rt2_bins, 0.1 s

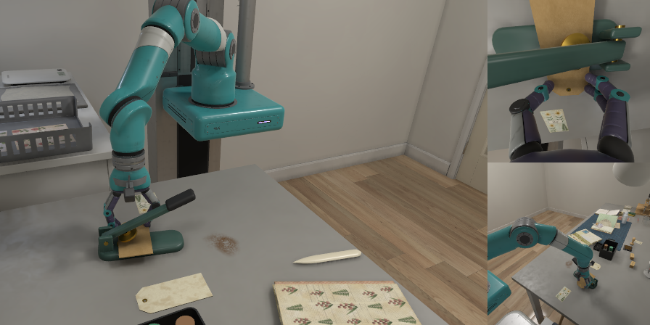R 439 -351 28, 7 -2 -100, -22 -98 0, 42, tips 0 -28 122, 10 29 123, -10 29 123. Camera 1110 -512 506, -77 47 -44, 49 87 7

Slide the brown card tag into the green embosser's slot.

0 128 128 128 128 128 128 189 128 128 128 128 128 128 128 128 128
